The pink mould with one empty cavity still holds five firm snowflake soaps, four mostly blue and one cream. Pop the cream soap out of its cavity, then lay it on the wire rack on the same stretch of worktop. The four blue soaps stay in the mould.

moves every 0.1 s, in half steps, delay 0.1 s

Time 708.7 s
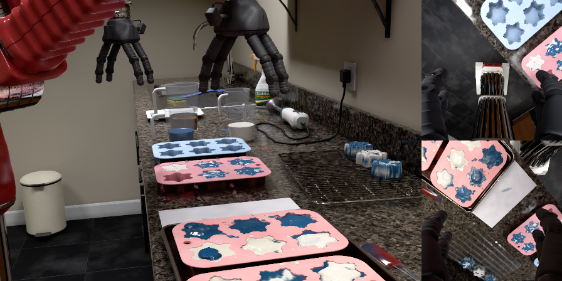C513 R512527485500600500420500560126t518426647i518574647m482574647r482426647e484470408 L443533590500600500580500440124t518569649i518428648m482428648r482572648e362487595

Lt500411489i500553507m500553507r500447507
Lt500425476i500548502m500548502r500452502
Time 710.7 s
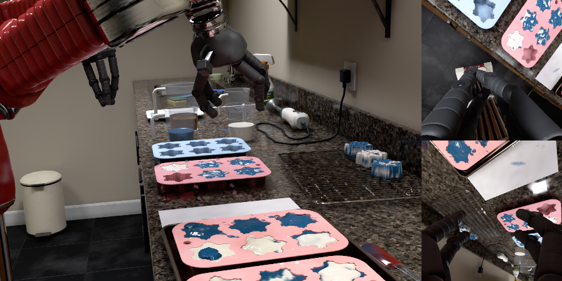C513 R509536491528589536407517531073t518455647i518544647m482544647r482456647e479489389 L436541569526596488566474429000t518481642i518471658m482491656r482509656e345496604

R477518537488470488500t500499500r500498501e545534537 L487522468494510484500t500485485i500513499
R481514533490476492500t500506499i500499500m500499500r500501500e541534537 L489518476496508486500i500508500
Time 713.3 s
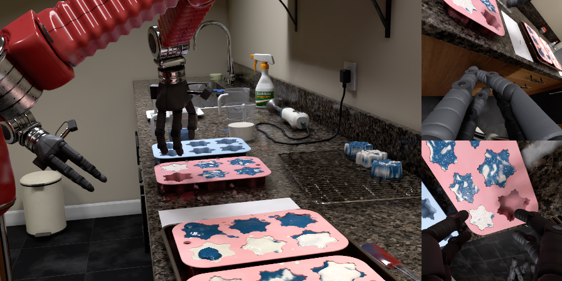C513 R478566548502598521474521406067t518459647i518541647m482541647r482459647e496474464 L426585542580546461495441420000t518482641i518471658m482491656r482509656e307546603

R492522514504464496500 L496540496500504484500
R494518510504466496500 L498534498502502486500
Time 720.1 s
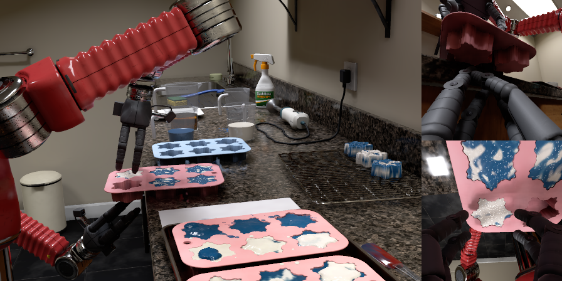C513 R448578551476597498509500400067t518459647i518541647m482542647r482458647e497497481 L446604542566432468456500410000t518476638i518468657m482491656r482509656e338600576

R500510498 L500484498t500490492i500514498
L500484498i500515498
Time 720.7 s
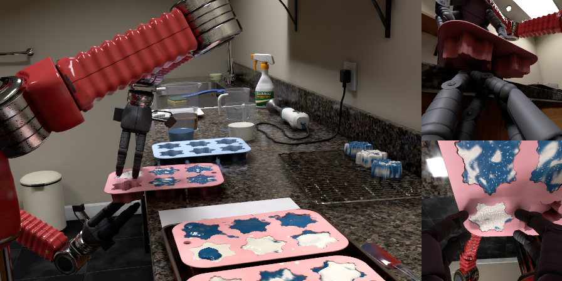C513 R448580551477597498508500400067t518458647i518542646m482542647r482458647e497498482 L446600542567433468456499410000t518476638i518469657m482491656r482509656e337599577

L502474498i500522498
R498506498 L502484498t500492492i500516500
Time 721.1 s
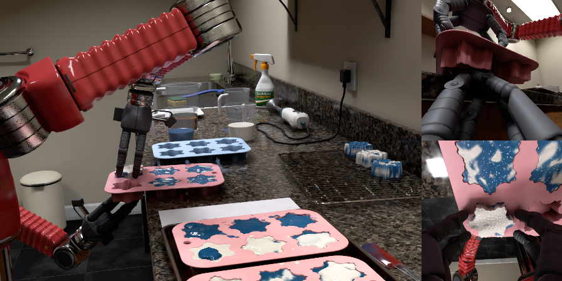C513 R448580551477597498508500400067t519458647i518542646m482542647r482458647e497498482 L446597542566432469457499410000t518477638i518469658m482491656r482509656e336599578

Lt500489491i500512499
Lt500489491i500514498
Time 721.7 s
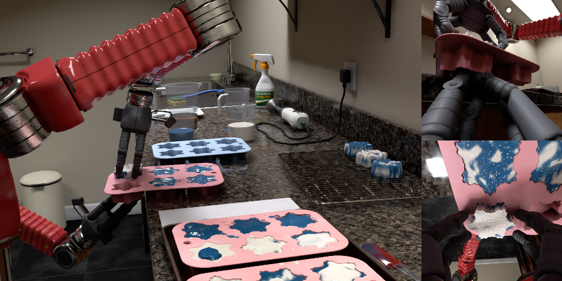C513 R448580551477597498508500400067t518459647i518541646m482539647r482461647e497498482 L446596542566432468456500410000t518476638i518469657m482491656r482509656e336598578

Rt500512500m500489500r500511500 Lt500491492i500514499
Rt500512500i500488500m500488500r500512500 Lt500492493i500517498
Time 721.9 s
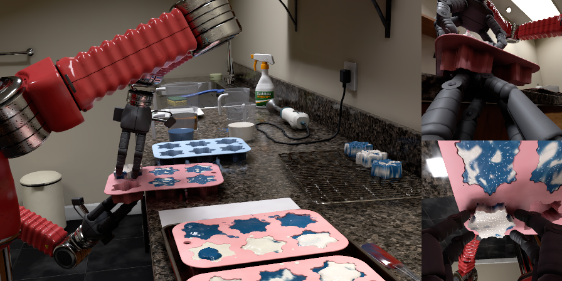C513 R448580551477597498508500400061t518463647i518540647m482535647r482466647e497498482 L446596542566432468456500410000t518476638i518469657m482491656r482509656e336598578

Rt500513500i500500499m500490500r500505500 Lt500491491i500514499
Rt500514499m500495500r500505500 Lt500489490i500517498
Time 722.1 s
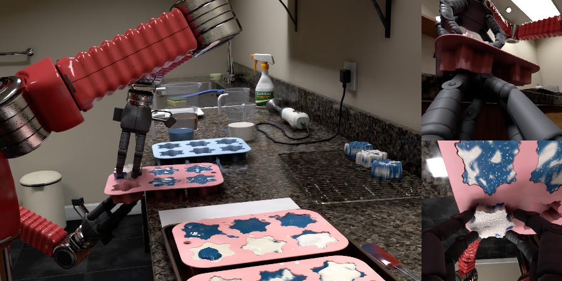C513 R448580551477597498508500400059t518465647i518540647m482528647r482472647e497498482 L446597542566432468456500410000t518476638i518469657m482491656r482509656e336598578

Rt500504498i500496499m500497499r500504499 Lt500485485i500514500
Rt501509497i500488499m500488497r500512497 Lt500483490i500518499
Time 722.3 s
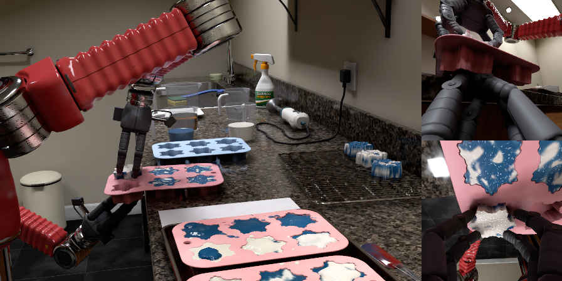C513 R448580551477597499508501400055t518468648i518539646m482526647r482475647e497498482 L446597542566432468456500410000t518475638i518469657m482491656r482509656e336598578

Rt501510497i500488499r500511497 Lt500483490i500515499
Rt500510498i500488499m500488497r500511497 Lt500491490
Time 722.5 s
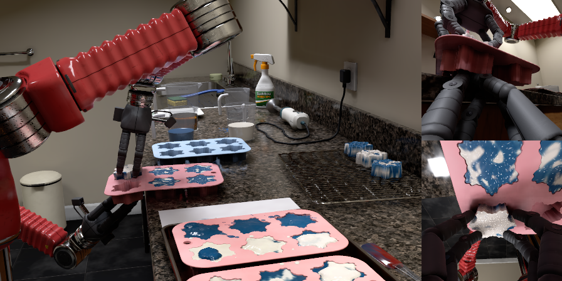C513 R448580551476597499508501400053t518468647i518537646m482524646r482477646e497498482 L446597542566432468456500410000t518474638i518466657m482491656r482509656e336598578

Rt500504499i500496500m500492498r500509498 L500496500t500489492
Rt500504499i500498500m500491497r500510497 L500508500t500496492
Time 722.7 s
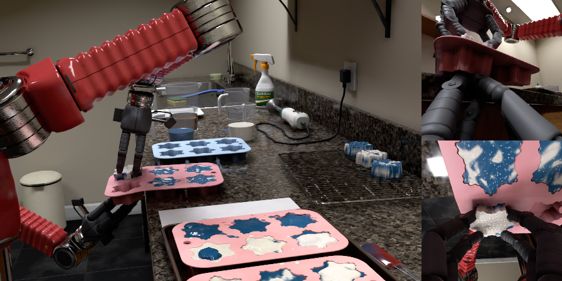C513 R448581551476597499508500400038t518474646i518527645m482522646r482479646e497498482 L446597542566432468456499410000t518472638i518464657m482491656r482509656e336598578

Rt500505499i500497500m500489497r500511497 L500522498t500493491
R508502500500498500500t500506499i500496499m500488496r500512496 L498536498t500495492
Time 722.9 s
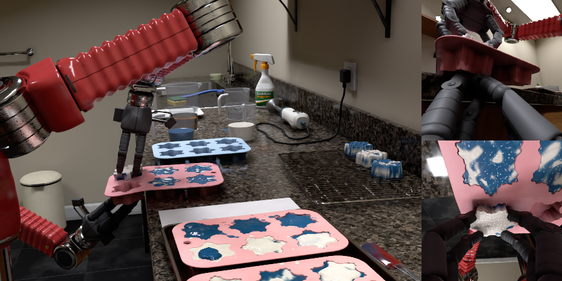C513 R448581551476597499508500400038t518474646i518528645m482522646r482479646e497498482 L446597542566432468456500410000t518472639i518464657m482491656r482509656e336599578

R518502503500496500500t500507499i500494499m500486496r500513496 L492540498t500494493i500518498
R532502507498492500500t500507498i500493498m500485495r500514495 L478530493t500494494
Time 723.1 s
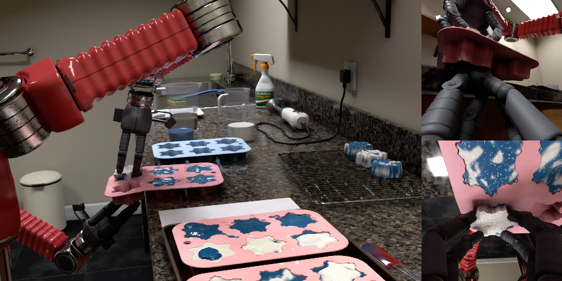C513 R448581551476597499509501400036t518475646i518527645m482522646r482479646e497499481 L445602542566432468456500410000t518475638i518467657m482491656r482509656e338600575

R544504513498490500500t500508498i500492498m500483494r500515495 L464516491i500517498
R555506520500486498500 L456504493i500518498
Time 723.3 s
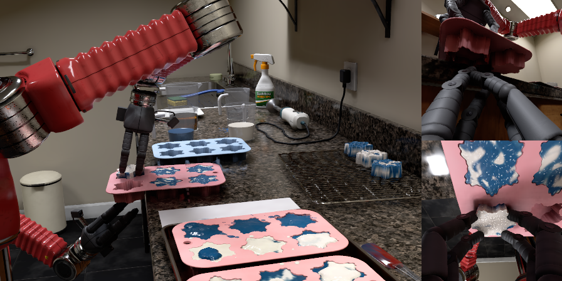C513 R450580551476597497511500401036t518476646i518527645m482522647r482480646e497499481 L444605541566432468456500410000t518475638i518468657m482491656r482509656e337601575

R561506522500484498500e508522502 L456496493i500514499
R561506522500482498500e506524508 L462494491t500493493i500518498
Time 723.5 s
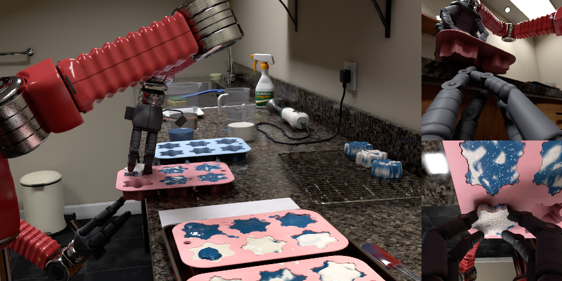C513 R455580553476597496515500401035t518476645i518528645m482523647r482480646e498500482 L439606541566432468457500410000t518476638i518469657m482491656r482509656e333601576

R561504522500484498500e504522510 L470494493i500514499
R559504522500488498500e502518510 L478496495t500491491i500518499
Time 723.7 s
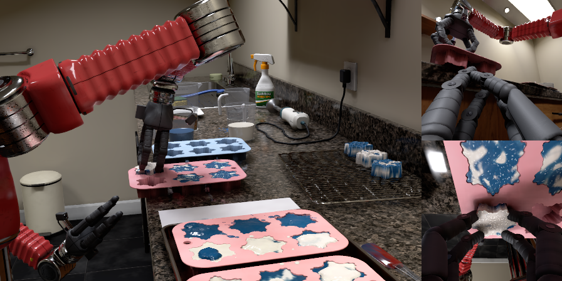C513 R461580555476597495521500402035t518476645i518527645m482523647r482480646e498503482 L435605540566432468457500410000t518475638i518468657m482491656r482509656e329601576

R555504520 L484494498t500491492i500514500
R548504515 L490496498t500492493i500516499
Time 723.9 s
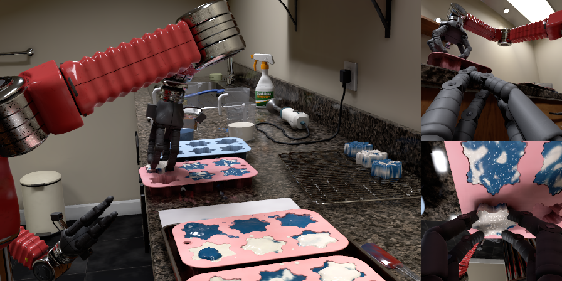C513 R468580558476597494526500403035t518477645i518528645m482523647r482480646e499505484 L432605539566432468456500410000t518476638i518468657m482491656r482509656e326600577

R538502511 Li500515499
R522486507 Lt500491492
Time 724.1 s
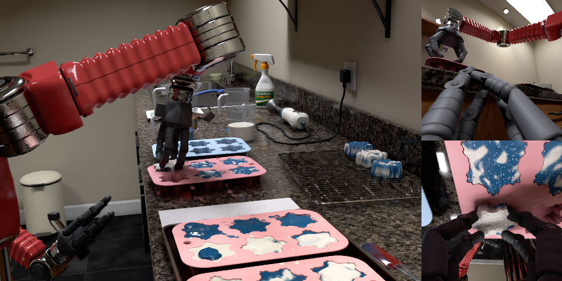C513 R472580559476597494526500403035t518477645i518528645m482523647r482480646e499505484 L431604539566432468457500410000t518476638i518467658m482491656r482509656e325600577

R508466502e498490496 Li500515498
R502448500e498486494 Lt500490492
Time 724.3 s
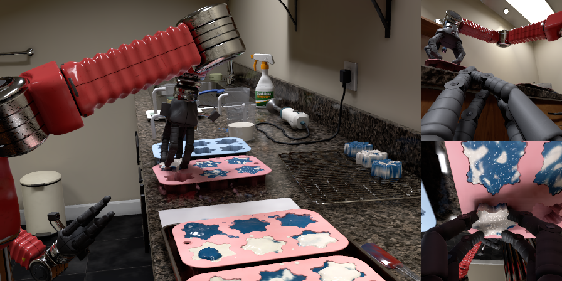C513 R474580560477597494526500403035t518476645i518527645m482523647r482480646e499505484 L431605539566432468456500410000t518476638i518468657m482491656r482509656e325600577

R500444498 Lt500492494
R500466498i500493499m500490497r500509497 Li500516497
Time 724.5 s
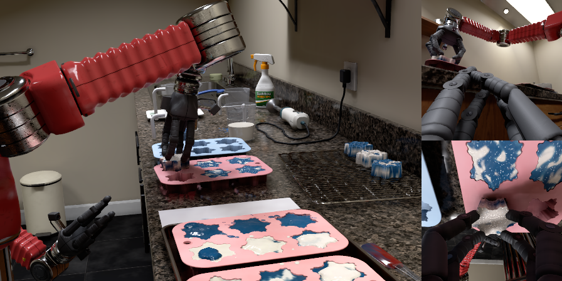C513 R474575560477597494526500403033t519478645i518527645m482517645r482485645e498504484 L431604539566432468456500410000t518475638i518468657m482491656r482509656e326600577

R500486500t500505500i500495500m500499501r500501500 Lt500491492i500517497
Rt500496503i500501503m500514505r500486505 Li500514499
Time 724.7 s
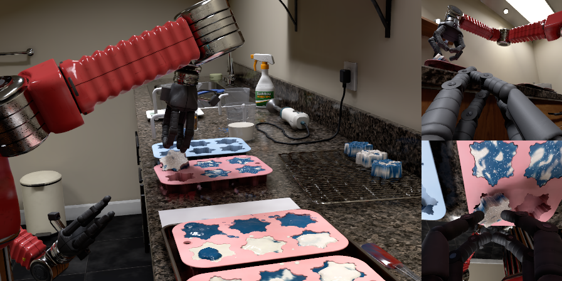C513 R475571560477597494526500403022t518483644i518520644m482507641r482493642e498502483 L431604539566432468456500410000t518475638i518468657m482491656r482509656e326600577

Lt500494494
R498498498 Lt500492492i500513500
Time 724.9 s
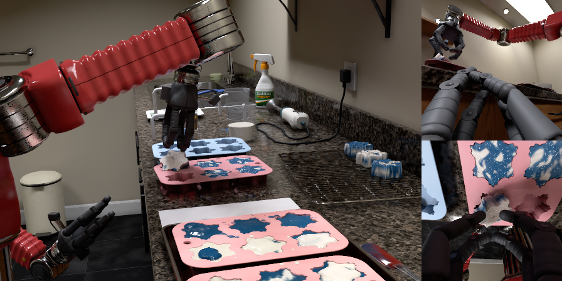C513 R475571560477597494526500404019t518484645i518519645m482510644r482490643e498502483 L431605539566432468456500410000t518474637i518468656m482491656r482509656e326600577

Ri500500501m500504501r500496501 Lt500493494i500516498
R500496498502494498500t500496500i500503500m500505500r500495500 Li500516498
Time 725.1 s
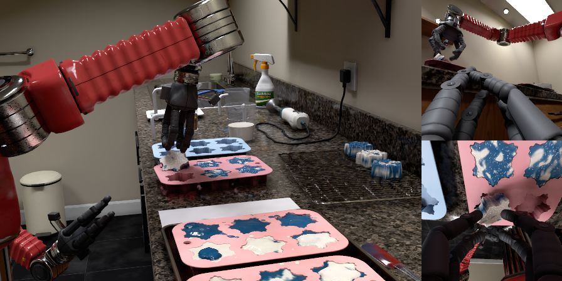C513 R475571560477597494526500404026t518479647i518521646m482520646r482480647e498502483 L431604539566432468456500410000t518475637i518467657m482491656r482509656e326600577

R498494498506488494500t500493500i500506500m500508500r500492500 Lt500492493i500514499
R496492496510480488500t500491500i500510500m500510500r500490500 Lt500494494
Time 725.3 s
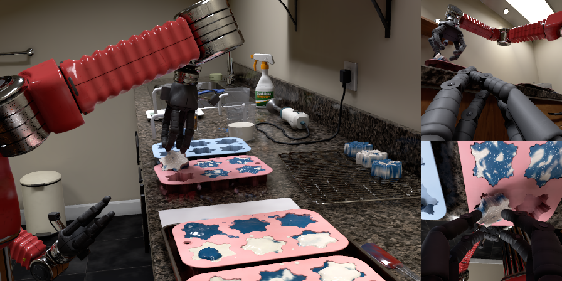C513 R475571560478597494528500404028t518478647i518522647m482521646r482479647e498502483 L431604539566432468456500410000t518475637i518468656m482491656r482509656e326600577

R496492494514474486500t500490500i500511500m500511500r500489500
R496492494514472486500t500489500i500512500m500511500r500489500 Lt500492492i500516498
